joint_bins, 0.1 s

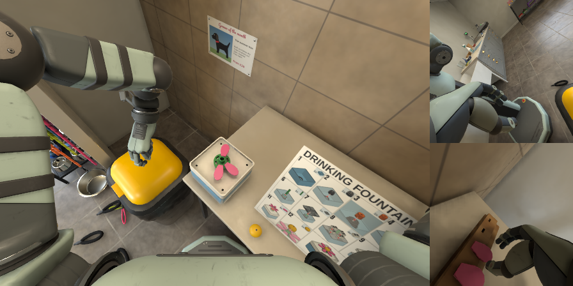R joints 117 49 -36 84 24 -20 77, 183 -685 61, 0 1 -100, -79 -61 -1, 34, tips 12 16 105, 20 62 105, 6 62 105, -8 33 55. L joints 131 9 33 98 68 -66 134, 388 198 230, 1 0 -100, 96 -28 1, 34, tips 12 -16 105, 20 -63 105, 6 -63 105, -9 -34 55. Torso joints 782. Base. Head 0 57. Camera 124 -3 701, 54 0 -84, 0 -100 0

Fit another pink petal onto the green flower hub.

127 128 128 128 128 128 128 107 128 128 128 128 128 128 128 128 128 128 128 128 128 128 128 128 128 128 128 108 128 128 128 128 128 128 128 128 128 128 128 128 128 128 128 128 128 128
